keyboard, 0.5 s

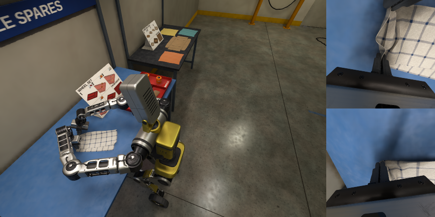R -644 978 637, -39 90 -17, 90 41 11, 2. L -624 988 525, -2 100 2, 99 2 12, 3. Base. Camera 1005, 0 74 68, 100 0 0

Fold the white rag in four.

R> x2 L> f3 x3
